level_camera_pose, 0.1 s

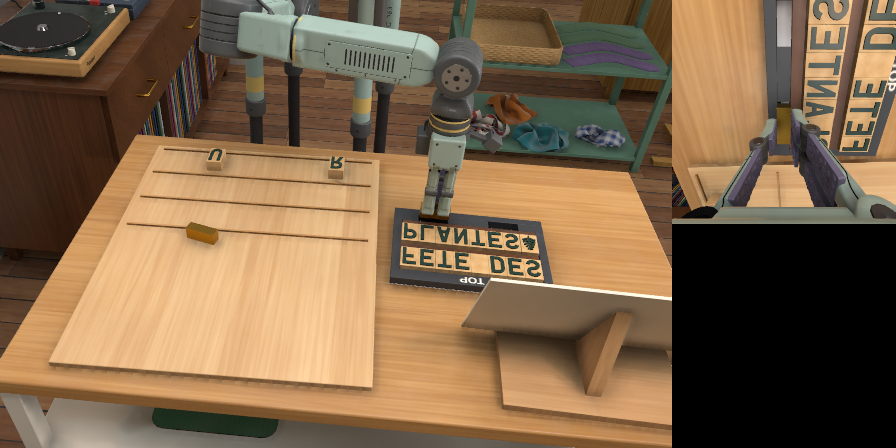R 193 669 872, 0 100 0, -11 0 -99, 16. Base. Camera 728, 2 64 77, 100 -3 0
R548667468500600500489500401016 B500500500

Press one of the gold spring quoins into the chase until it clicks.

R548669468500600500489500401008
